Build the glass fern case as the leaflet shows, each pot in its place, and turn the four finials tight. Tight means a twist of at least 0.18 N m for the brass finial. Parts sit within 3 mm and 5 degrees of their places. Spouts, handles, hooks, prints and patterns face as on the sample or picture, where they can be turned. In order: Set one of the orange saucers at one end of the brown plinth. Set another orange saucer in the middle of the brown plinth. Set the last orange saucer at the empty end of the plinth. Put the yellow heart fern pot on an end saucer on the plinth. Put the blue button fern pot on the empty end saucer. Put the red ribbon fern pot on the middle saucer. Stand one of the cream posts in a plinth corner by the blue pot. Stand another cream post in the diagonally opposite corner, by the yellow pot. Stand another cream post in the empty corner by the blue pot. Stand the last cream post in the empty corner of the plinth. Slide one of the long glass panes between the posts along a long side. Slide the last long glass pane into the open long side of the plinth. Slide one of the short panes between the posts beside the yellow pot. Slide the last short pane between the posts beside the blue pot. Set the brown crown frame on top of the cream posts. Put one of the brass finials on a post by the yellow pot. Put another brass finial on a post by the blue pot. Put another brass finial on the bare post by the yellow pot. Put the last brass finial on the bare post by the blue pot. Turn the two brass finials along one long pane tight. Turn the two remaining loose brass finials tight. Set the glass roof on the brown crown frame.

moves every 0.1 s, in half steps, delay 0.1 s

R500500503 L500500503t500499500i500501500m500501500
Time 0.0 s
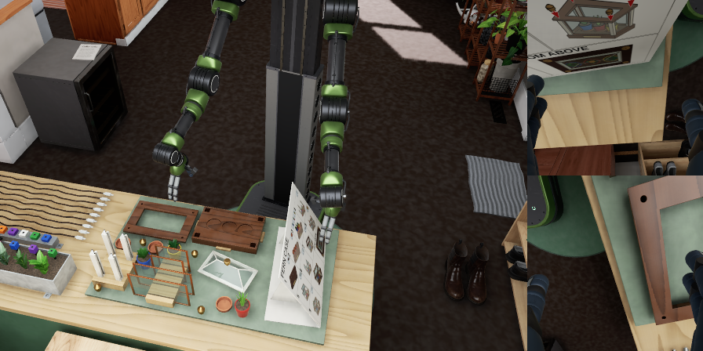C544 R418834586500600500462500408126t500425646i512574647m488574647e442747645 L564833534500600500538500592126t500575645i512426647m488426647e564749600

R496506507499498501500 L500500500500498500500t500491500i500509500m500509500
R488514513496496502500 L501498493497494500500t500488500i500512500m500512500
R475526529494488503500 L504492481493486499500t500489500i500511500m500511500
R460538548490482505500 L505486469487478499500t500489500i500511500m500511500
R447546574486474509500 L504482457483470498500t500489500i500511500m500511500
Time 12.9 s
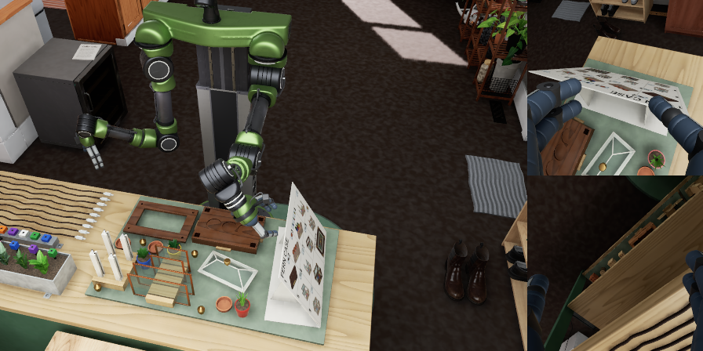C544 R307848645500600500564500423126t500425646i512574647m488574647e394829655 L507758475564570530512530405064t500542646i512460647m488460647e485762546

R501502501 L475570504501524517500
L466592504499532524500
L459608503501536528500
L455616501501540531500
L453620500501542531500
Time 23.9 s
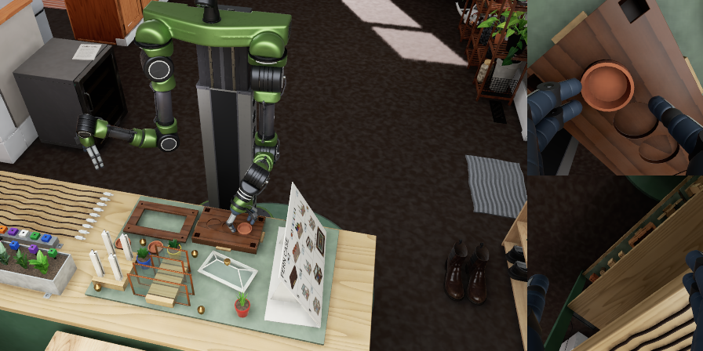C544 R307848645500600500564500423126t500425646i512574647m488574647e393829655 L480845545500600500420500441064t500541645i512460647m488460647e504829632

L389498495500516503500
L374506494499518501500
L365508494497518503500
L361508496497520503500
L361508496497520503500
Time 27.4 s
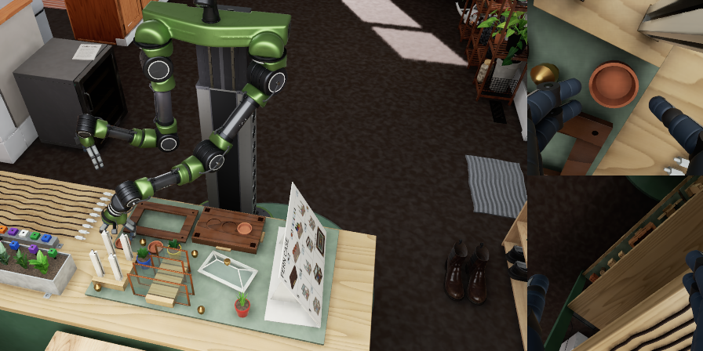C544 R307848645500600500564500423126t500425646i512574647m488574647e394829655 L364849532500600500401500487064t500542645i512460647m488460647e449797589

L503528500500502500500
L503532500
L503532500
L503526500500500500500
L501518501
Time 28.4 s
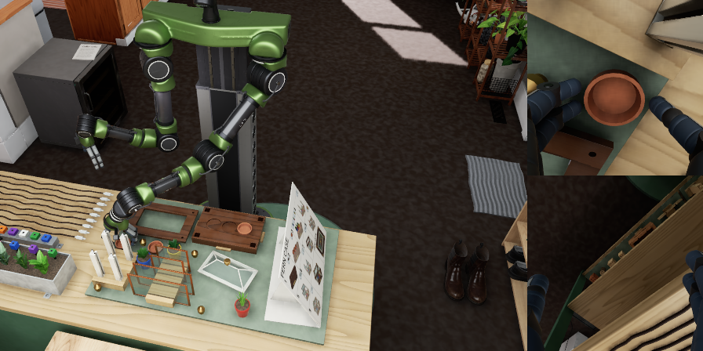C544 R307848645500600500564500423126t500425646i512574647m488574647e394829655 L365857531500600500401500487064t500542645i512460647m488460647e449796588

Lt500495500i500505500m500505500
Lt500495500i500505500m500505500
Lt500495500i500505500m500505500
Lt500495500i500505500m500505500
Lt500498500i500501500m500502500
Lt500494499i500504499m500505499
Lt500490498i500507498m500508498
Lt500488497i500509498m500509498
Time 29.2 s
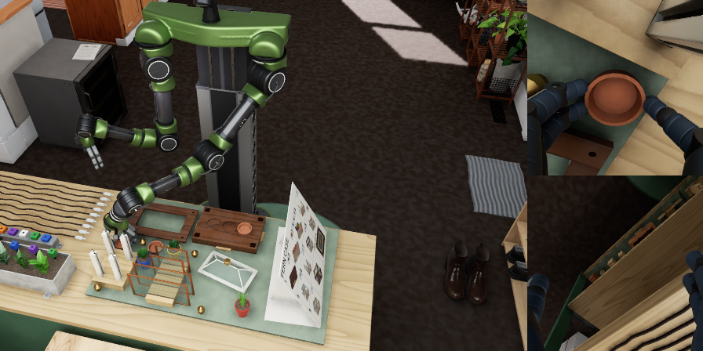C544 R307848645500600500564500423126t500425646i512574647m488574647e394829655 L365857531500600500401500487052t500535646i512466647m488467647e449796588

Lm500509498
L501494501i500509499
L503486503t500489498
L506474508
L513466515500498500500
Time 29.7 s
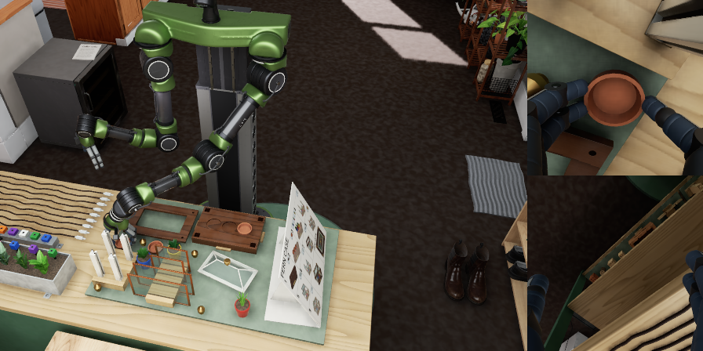C544 R307848645500600500564500423126t500425646i512574647m488574647e394829655 L365855531500600500401500487050t500534645i512467647m488467647e449797589

L529458527500494500500
L549456538500488500500
L581462546500484500500
L606470548500480500500
L630478540500476500500
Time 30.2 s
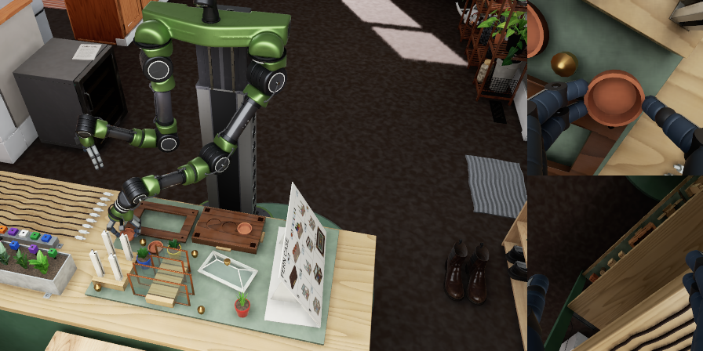C544 R307848645500600500564500423126t500425646i512574647m488574647e394829655 L371848537500600500402500482050t500534645i512467647m488467647e455805594

L644486531501474499500
L652492522501474499500
L655496516501474499500
L656500512501472499500
L656500512500472497500
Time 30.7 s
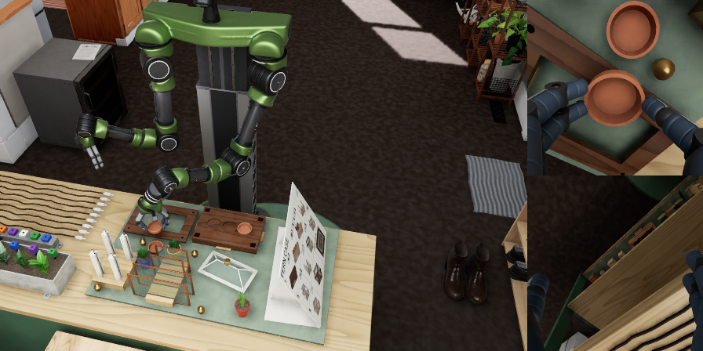C544 R307848645500600500564500423126t500425646i512574647m488574647e394829655 L399845543499600500406499466050t500534645i512467647m488467647e475819605

L656502512500470497500
L656502512500470497500
L656502512501470499500
L655502514500470500500
L656504515500470500500
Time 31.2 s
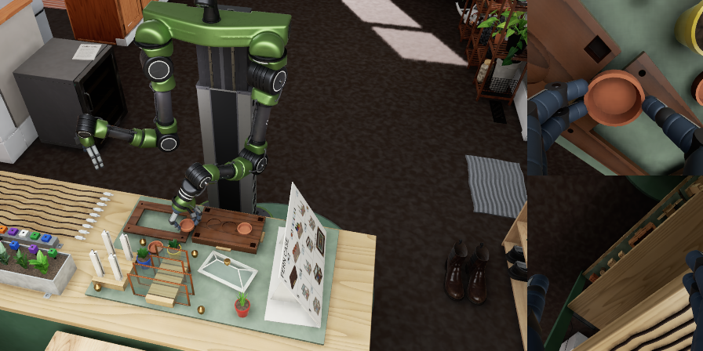C544 R307848645500600500564500423126t500425646i512574647m488574647e393829655 L430845545500600500415500448050t500534645i512467647m488467647e492827617

L652506516501470499500
L642508515500470497500
L625510513500474497500
L597510511500480497500
L570510508499486499500
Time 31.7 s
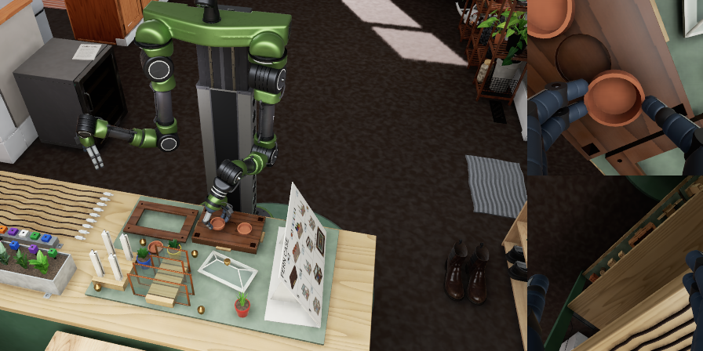C544 R307848645500600500564500423126t500425646i512574647m488574647e393829655 L461845548499600500428500430050t500534645i512467647m488467647e504829633

L540506504
L520504502
L507502501500498500500
hold
hold
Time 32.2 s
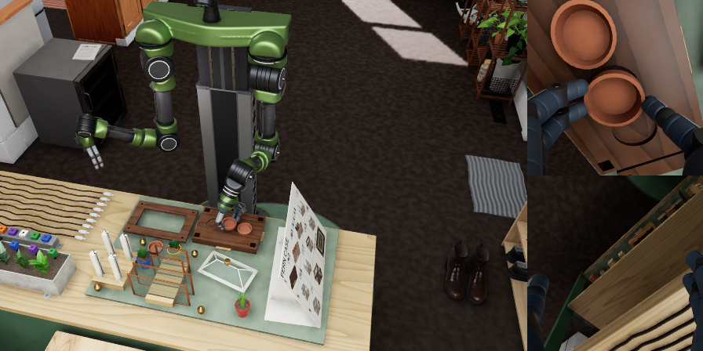C544 R307848645500600500564500423126t500425646i512574647m488574647e393829655 L468846548500600500432500427050t500534645i512467647m488467647e505829636

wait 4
L500502503
hold
hold
L501502501
hold
hold
L501504501501500499500
L500508500
L500512500500500497500
L500516500500498497500
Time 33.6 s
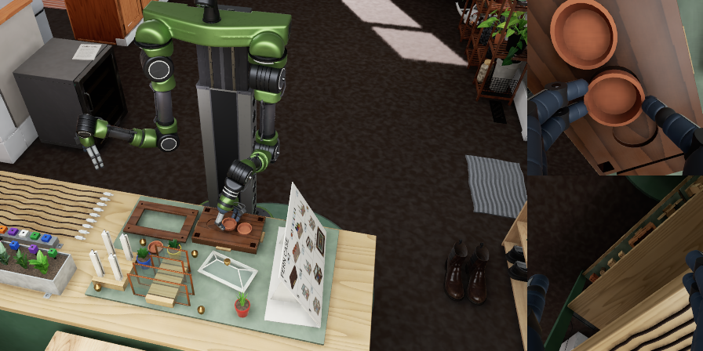C544 R307848645500600500564500423126t500425646i512574647m488574647e393829655 L468847548500600501432501427050t500534645i512467647m488467647e504829635

L500516503
L500516503
L500514503
L501512501t500492499i500507499m500507499
Lt500497500i500502500m500502500
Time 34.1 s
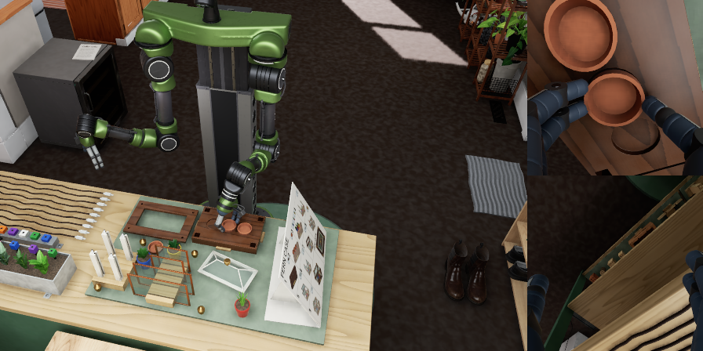C544 R307848645500600500564500423126t500425646i512574647m488574647e393829655 L467850549502600501433501426050t500534645i512467647m488467647e505829636

Lt500501500i500499500m500499500
Lt500502500i500498500m500498500
Lt500503500i500497500m500497500
Lt500504500i500496500m500496500
Lt500505500i500496500m500494500
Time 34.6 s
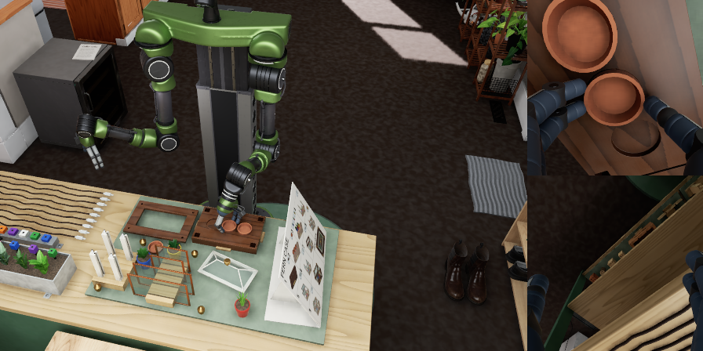C544 R307848645500600500564500423126t500425646i512574647m488574647e393829655 L467850548501600501433501426055t500536645i512464647m488465647e505829636

Lt500506501
Lm500496500
Lt500504501m500498500
Lt500503500m500501500
Lt500502500m500501500
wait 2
R508494497501496501500t500508500i500492500m500492500 L501496501t500501500
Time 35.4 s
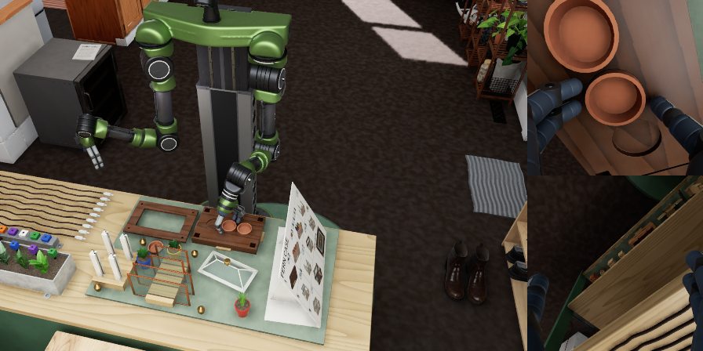C544 R307848645500600500564500423126t500425646i512574647m488574647e393829655 L467850549501600500433501426065t500543646i512461647m488460647e505829636

R518486490506492503500t500512500i500488500m500488500 L501486501t500500499
R533470476511486505500t500511500i500489500m500489500 L504472504t500499500
R550458464517480508500t500510499i500490499m500490499 L510460507503498503500t500498500
R565444454523472511500t500511500i500489500m500489500 L525454518506494508500
R576434448527466512500t500511500i500489500m500489500 L538448527509490517500
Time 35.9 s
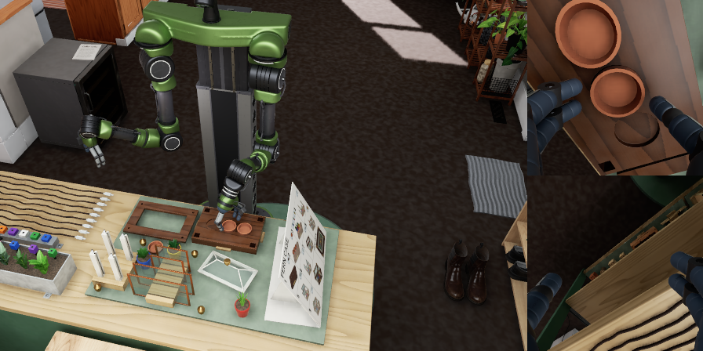C544 R314842640496600508571509430097t500442646i512556647m488556647e398829657 L469844549500600502434501425064t500542645i512461647m488460647e504829635

R583428444530462515500t500512500i500488500m500488500 L558448541513486524500t500499500
R585430442530462515500t500511500i500489500m500489500 L571448550518484531500
R586436444530462515500t500501500i500500499m500500499 L582448558519482535500
R586442444527462515500t500508500i500494500m500494500 L590446562520480538500
R585452442526460516500t500503500i500497500m500497500 L595448565518478539500
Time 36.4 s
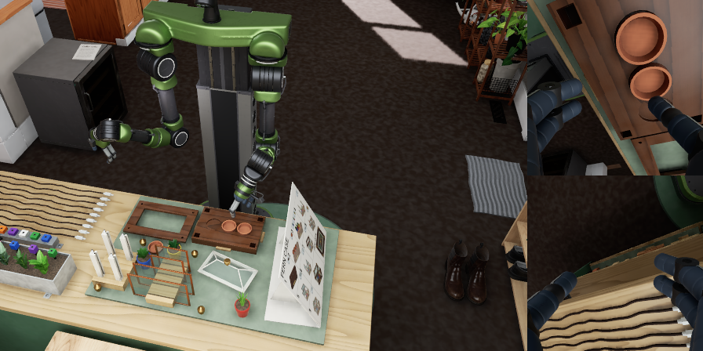C544 R330828628480594526584530455075t500454646i512546646m488546646e401828663 L482833559478597511443497418063t500541645i512461647m488460647e504829639

R583462444522458518500t500504500i500495500m500495500 L602450563515478539500
R582472439516458518500t500508499i500493500m500493500 L609452556507478537500
R581478434510456518500t500518497i500486499m500486499 L616456549498476531500
R581484420503456517500t500499500i500499500m500499500 L624466537487474523500
R579488407496456513500i500504500m500504500 L631476530478474512500
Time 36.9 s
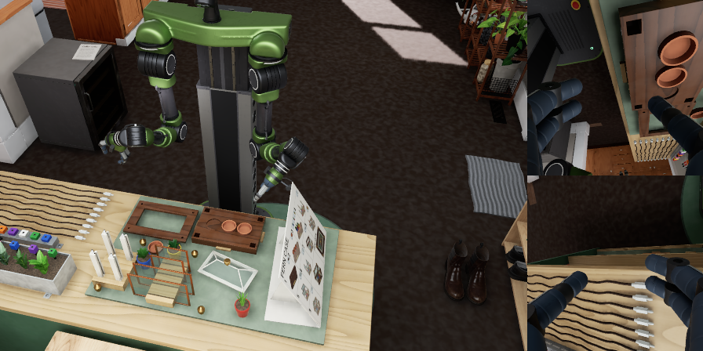C544 R346821615460587528588545486049t500468644i512534646m488534646e398828668 L503823569453588508459487410063t500541645i512461647m488460647e500829640

R576492393492460506500t500491501 L635490523474474498500
R573498385487464499500 L638500517473476488500
R570510376487468493500t500499500 L639510510478478479500
R568522375486472489500 L639514501482482475500
R567532373487478485500 L637516486489488471500
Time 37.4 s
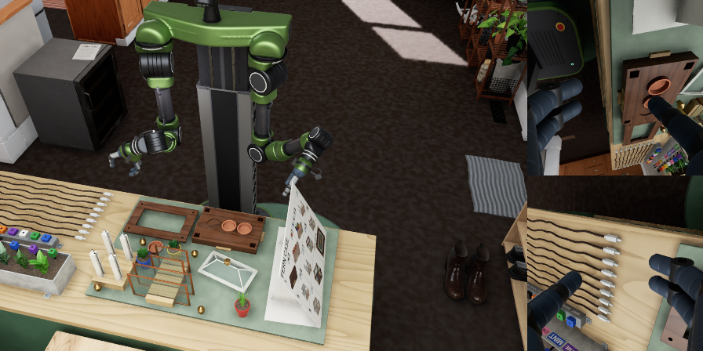C544 R361821591454588511589546505064t500459646i512540646m488540646e396829658 L531822572459590486473473408063t500541645i512461647m488460647e501829636

R565542375487482482500 L633514469495492470500
R563550378489486479500 L621514447500498470500
R563556381491488475500 L610516427506502470500
R563558381492490473500 L592520408509506470500
R563560381493494472500 L576524393512508470500
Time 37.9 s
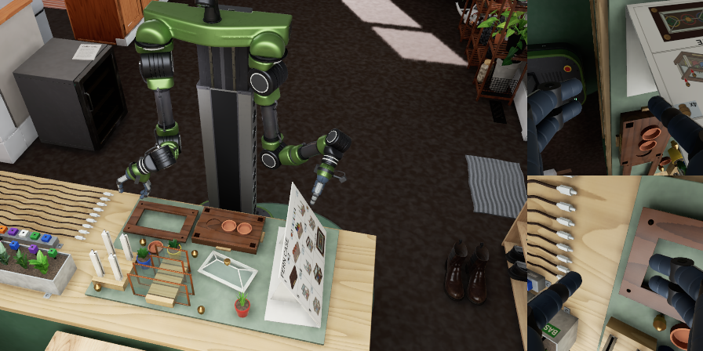C544 R373829568465593501593535511064t500459646i512540646m488540646e397828645 L554825563476596485470478407063t500541645i512461647m488460647e513828628

R564560382496496472500 L560526381515512470500
R566558383498498470500 L548528375516512471500
R566556383499498469500 L539528380515512473500
R566556386500498467500 L531528392513512477500
R562550393500500470500 L521522416508510483500
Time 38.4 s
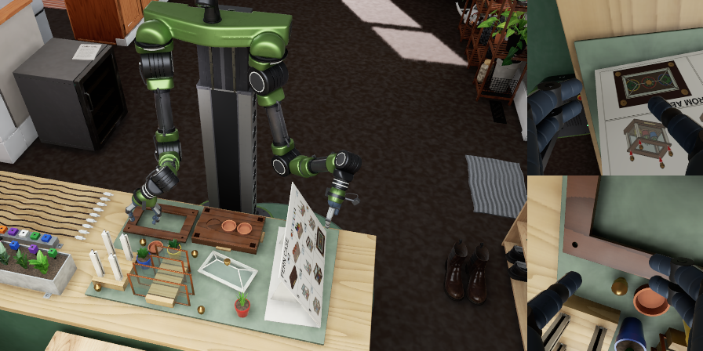C544 R387841544483599499598517513064t500459646i512540646m488540646e400824627 L566831539494600497460494408063t500541645i512461647m488460647e525824612

R554544408501500473500 L514516442505506489500
R542534429501500479500 L508508469503504491500
R528524452498500484500 L501502487501502496500
R516514474
hold
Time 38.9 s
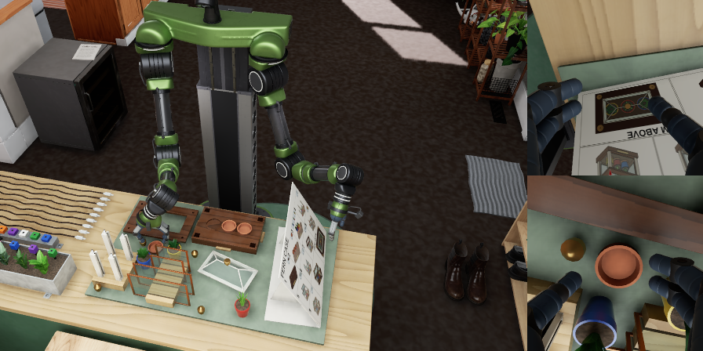C544 R397849527499600500599501513064t500459646i512540646m488540646e403818612 L569833529501600501456501410063t500541645i512461647m488460647e528820604

hold
hold
L499502501
hold
R499502501
hold
L497500503
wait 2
R497506500501500499500
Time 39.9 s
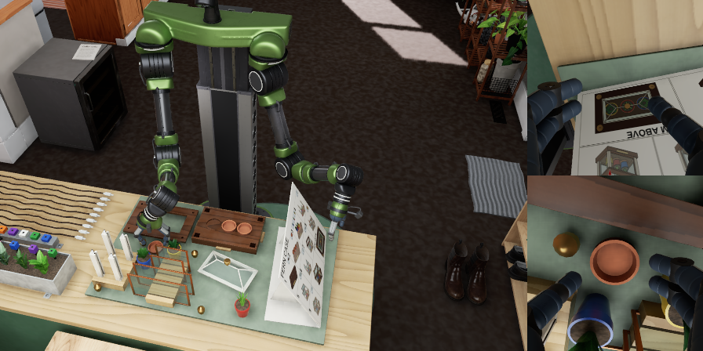C544 R398849527500600500599500513064t500459646i512540646m488540646e403817612 L569833529501600501456501410063t500541645i512461647m488460647e528821604

R496514502
R496524502
R496530502
R497534503
R497532503
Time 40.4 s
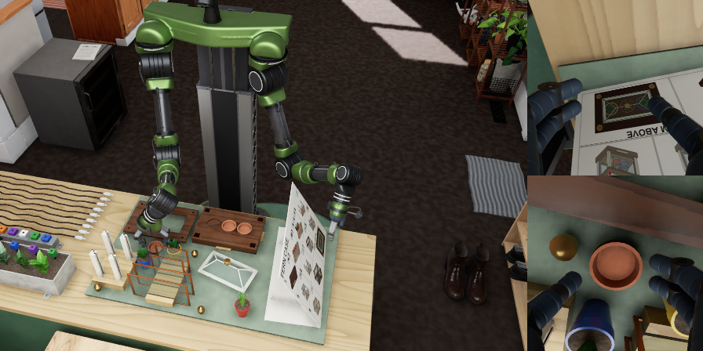C544 R397853526500600500599500513064t500459646i512540646m488540646e402818612 L568833529500600501456501410063t500541645i512461647m488460647e528821604

R499526501
R499518501
R499512501
hold
hold
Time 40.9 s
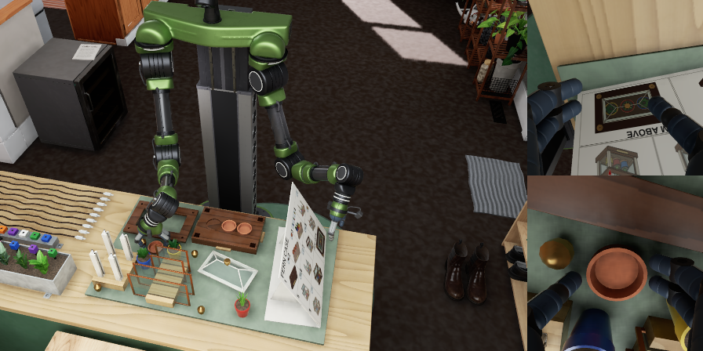C544 R397857526500600500599500513064t500459646i512540646m488540646e402818613 L568833529500600501456501410063t500541645i512461647m488460647e528821604

Rt500504500i500496500m500496500
Rt500505500i500495500m500495500
Rt500505500i500495500m500495500
Rt500505500i500495500m500495500
Rt500505500i500495500m500495500
Rt500505500i500495500m500495500
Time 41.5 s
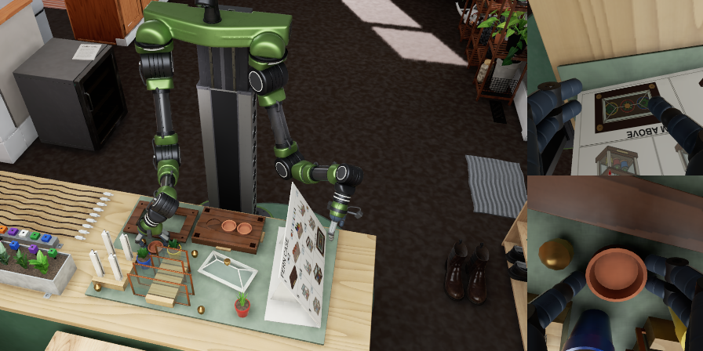C544 R397857526500600500599500513053t500465646i512534647m488535647e402818613 L568833529500600501456501410063t500541645i512461647m488460647e528821604

Rt500502500i500499500m500499500
Rt500506498i500496499m500496499
Rt500510498i500493499m500493499
Rt500512497i500491498m500491498
Rm500490499
R499496501t500511498m500490498
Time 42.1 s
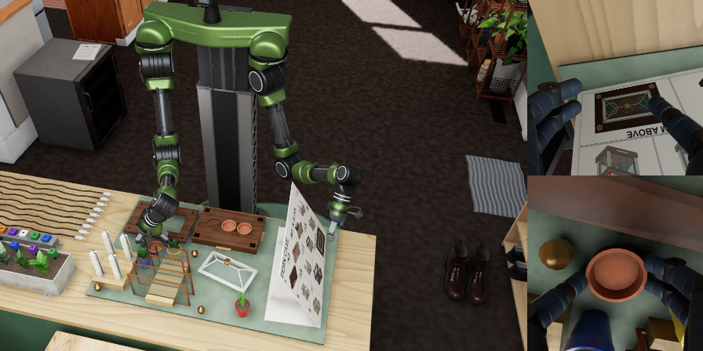C544 R397857526500600500599500513050t500467645i512533646m488534646e402818613 L568833529500600501456501410063t500541645i512461647m488460647e528821604

R500488503
R502478504500498500500
R504468507500496500500
R515464514500490500500
R530462520500482500500
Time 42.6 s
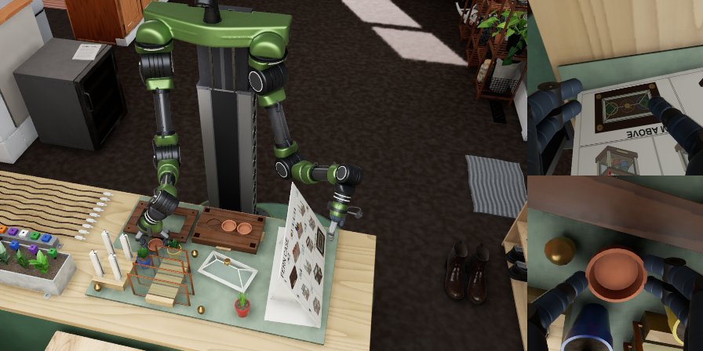C544 R398852527500600500599500515050t500467645i512533646m488534646e402818613 L568833529500600501456501410063t500541645i512461647m488460647e528821604

R552470532500472500500
R572478540500464500500
R586486545500458500500
R598488548501456499500
R602488549501454499500
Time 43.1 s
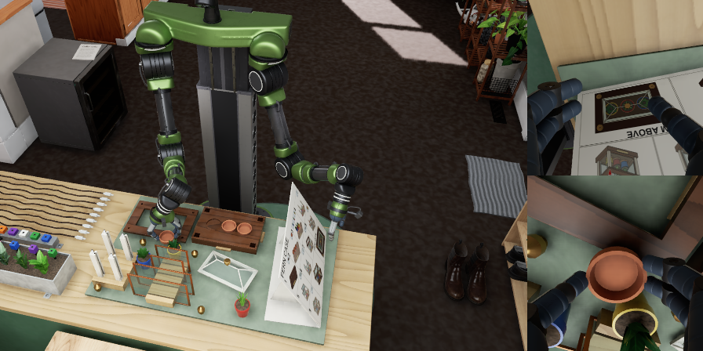C544 R412847534500600500592500538049t500467645i512532646m488534646e406821620 L569833529500600501456501410063t500541645i512461647m488460647e528821604

R606488550501454499500
R608490549500452500500
R606492548500452500500
R605496549499452499500
R603500548500454497500
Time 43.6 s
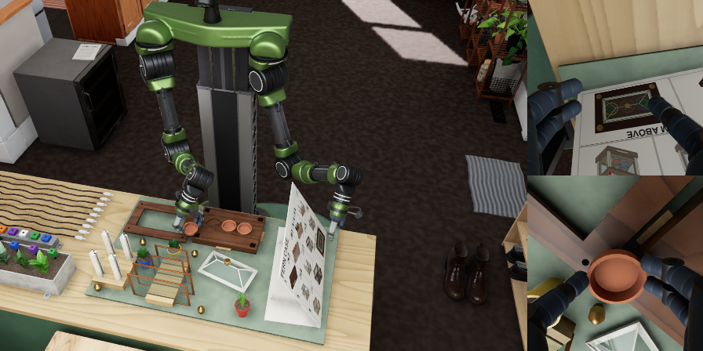C544 R434845544499600501575500566049t500467645i512531646m488534646e411823627 L569833529500600501456501410063t500541645i512461647m488460647e528821604

R596504547500458497500
R585508541501462499500
R563508532500470500500
R545506523500478500500
R525504515
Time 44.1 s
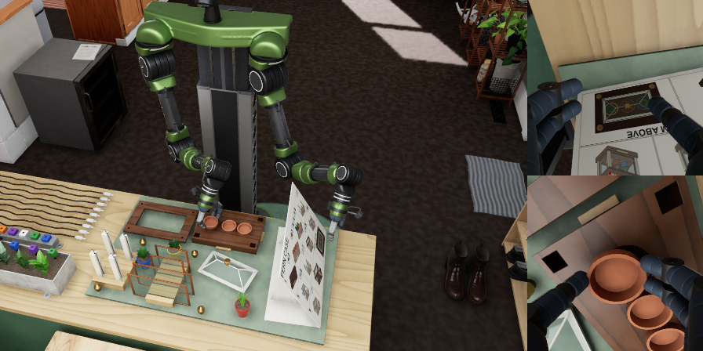C544 R450846551499600501556500583049t500467645i512531646m488534646e414824631 L569833529500600501456501410063t500541645i512461647m488460647e528821604

hold
hold
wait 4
R496500502
hold
hold
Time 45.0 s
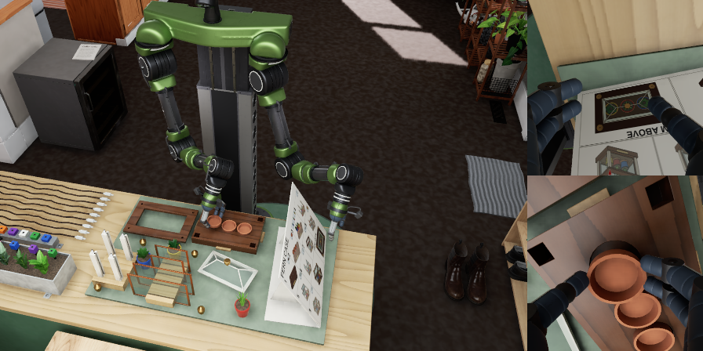C544 R452846552500600501554500584049t500467645i512531646m488534646e414824631 L568833529500600501456501410063t500541645i512461647m488460647e528821604

hold
R499502501
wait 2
R499502501501500501500
R499504501504500504500
R500510500506498505500
R500514500507498507500
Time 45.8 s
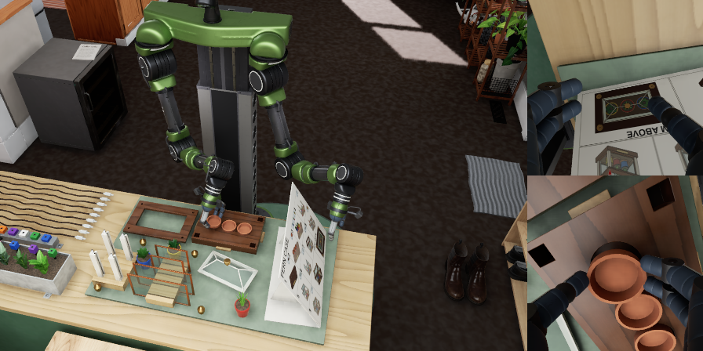C544 R451847552498600502554499584049t500467645i512531646m488534646e414824631 L568833529501600501456501410063t500541645i512461647m488460647e528821604

R499518501507498507500
R499518501506500505500
R499516501
R499512501t500508499i500496500m500492499
Rt500503500i500498500m500497500
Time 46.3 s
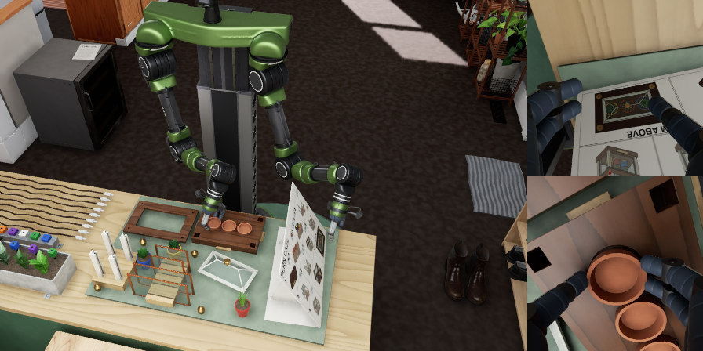C544 R451850552495600506553498584049t500467645i512532646m488534646e415823629 L568833529501600501456501410063t500541645i512461647m488460647e528821604

Rt500499500i500501500m500501500
Rt500497500i500502499m500502500 L499500501
Rt500496500i500503500m500503500
Rt500495500i500504500m500504500
Rt500493500i500505500m500504500
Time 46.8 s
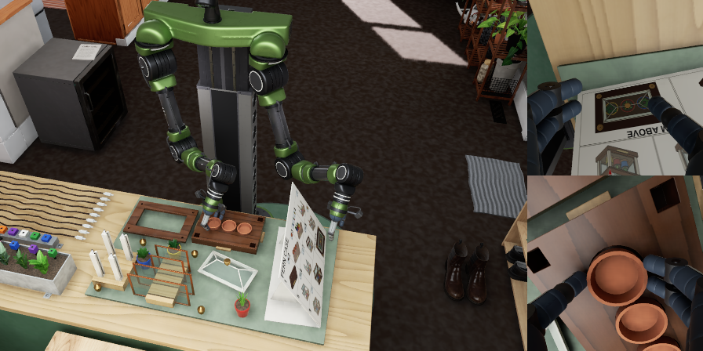C544 R451850552494600506554498584054t500465645i512535646m488537646e415823629 L568833529500600501456501410063t500541645i512461647m488460647e528821604

Rt500493501i500504500m500502500
Rt500493501
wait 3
R499498501
R497490503
R493476499501502499500
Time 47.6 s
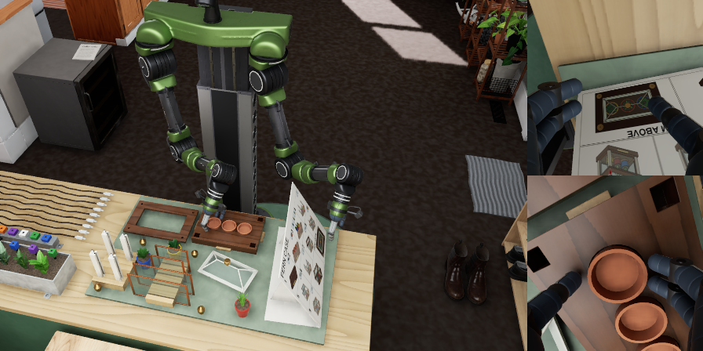C544 R451850552494600506553498584064t500458645i512539646m488539646e416823629 L568833529500600501456501410063t500541645i512461647m488460647e528821604

R484466493500506500500t500502500
R467462483499512499500
R445466471497520500500t500503500
R419476457496530499500
R399486447496536499500
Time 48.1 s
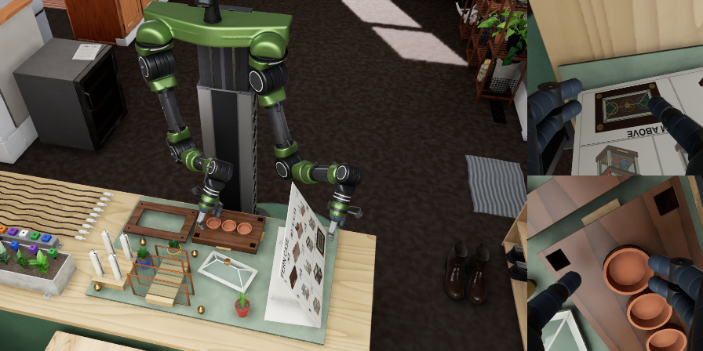C544 R447844549495600506558498581064t500458646i512539646m488539646e416822627 L568833529500600501456501410063t500541645i512461647m488460647e528821604

R386490437496542499500
R383492431494542497500
R391492423494542497500
R404492415494540497500
R429492412493534499500
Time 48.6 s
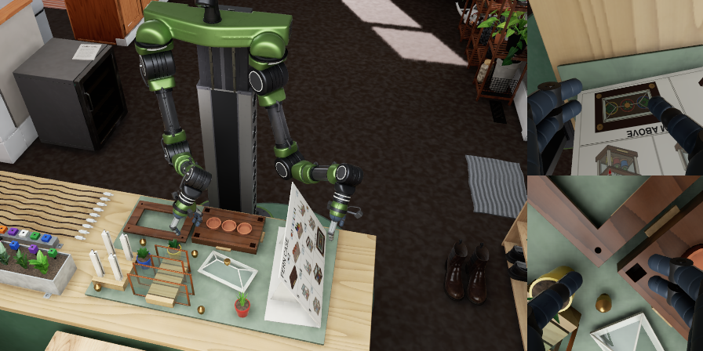C544 R424841534499600504580499560063t500459646i512539646m488539646e410819616 L568833529501600501456501410063t500541645i512461647m488460647e528821604

R453494412493528499500
R477496429496518499500
R491498448496512499500
R499498472
R501500487
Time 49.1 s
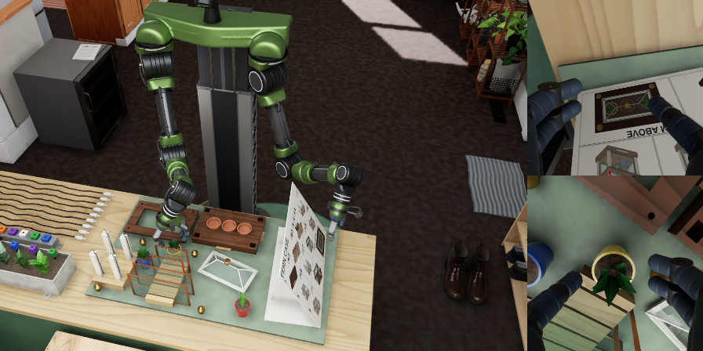C544 R417840520500600501588499547063t500459646i512539646m488539646e410813606 L568833529500600501456501410063t500541645i512461647m488460647e528821604

hold
hold
hold
R499508501
R500516503
R500530503
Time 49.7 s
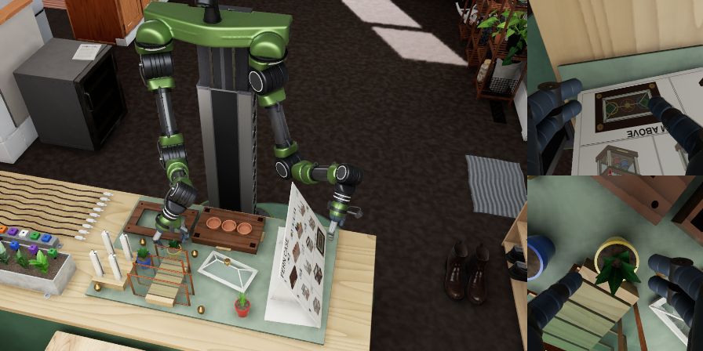C544 R417840518500600500589500546063t500459646i512539646m488539646e410813605 L568833529500600501456501410063t500541645i512461647m488460647e528821604

R500538503500498500500
R499542501
R499540501
R499532501
R497522503
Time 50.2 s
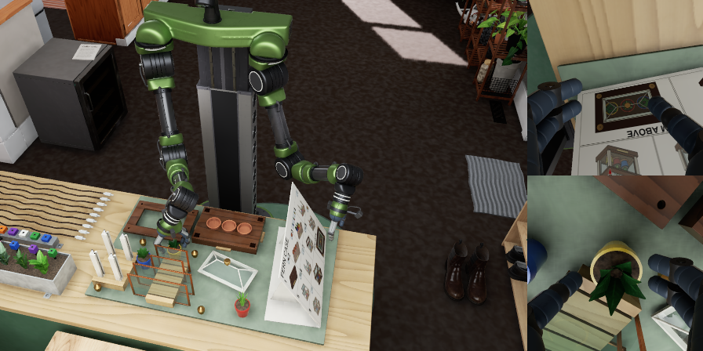C544 R417847518500600500588500547063t500459646i512539646m488539646e410813607 L568833529500600501456501410063t500541645i512461647m488460647e528821604

R497512503
hold
hold
Rt500504500i500496500m500496500
Rt500505500i500495500m500495500
Rt500505500m500495500
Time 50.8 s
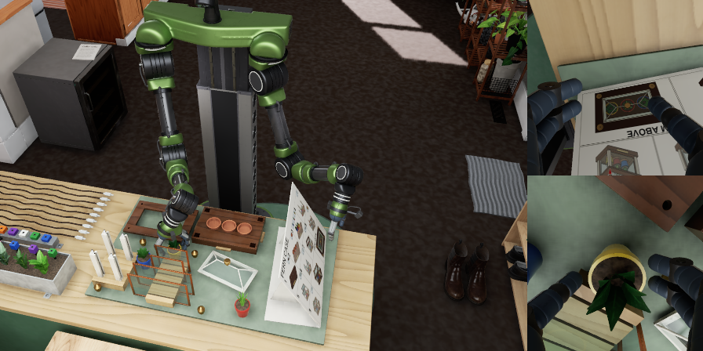C544 R417849518500600500588500547060t500461646i512538646m488538646e410814607 L568833529500600501456501410063t500541645i512461647m488460647e528821604

Rt500505500i500495500m500495500
Rt500505500i500495500m500495500
Rt500505500m500495500
Rt500505500i500495500m500495500
Rt500503499i500498500m500498500
Rt500508498i500495499m500495499
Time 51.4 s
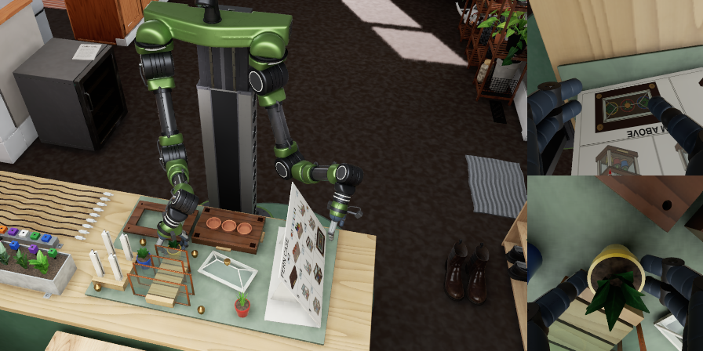C544 R417849518500600500588500547047t500467646i512532646m488532647e410814607 L568833529500600501456501410063t500541645i512461647m488460647e528821604

Rt500513496i500491498m500491498
Rt500514497i500490498m500490498
R500496503i500489498m500489498
R500488503t500513497
R504476507500498500500
